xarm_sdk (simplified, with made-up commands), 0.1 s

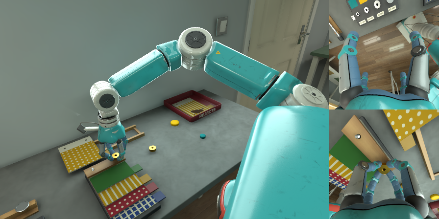R 523 -82 54, 0 1 -100, -27 -96 -1, 19, tips 0 -16 123, 16 0 123, 0 16 123, -16 0 123. L 429 358 320, 0 0 -100, 0 -100 0, 126, tips 0 73 123, 73 0 123, 0 -73 123, -73 0 123. Base. Camera 118 292 519, 43 -75 -50, -88 -48 -4
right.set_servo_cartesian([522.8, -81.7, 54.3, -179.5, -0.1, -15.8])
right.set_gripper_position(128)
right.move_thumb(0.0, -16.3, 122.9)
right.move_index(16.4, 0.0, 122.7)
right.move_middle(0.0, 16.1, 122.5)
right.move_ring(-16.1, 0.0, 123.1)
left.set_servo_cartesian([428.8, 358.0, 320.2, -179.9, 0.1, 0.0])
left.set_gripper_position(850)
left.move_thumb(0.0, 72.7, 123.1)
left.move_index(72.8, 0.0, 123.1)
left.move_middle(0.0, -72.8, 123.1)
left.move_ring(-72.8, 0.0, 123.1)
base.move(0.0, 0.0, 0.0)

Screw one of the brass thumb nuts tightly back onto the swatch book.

right.set_servo_cartesian([523.0, -82.0, 54.9, -180.0, -0.3, -1.3])
right.set_gripper_position(116)
right.move_thumb(0.0, -17.3, 122.9)
right.move_index(17.4, 0.0, 122.7)
right.move_middle(0.0, 17.1, 122.5)
right.move_ring(-17.1, 0.0, 123.1)
left.set_servo_cartesian([428.8, 357.9, 320.2, -179.9, 0.1, 0.0])
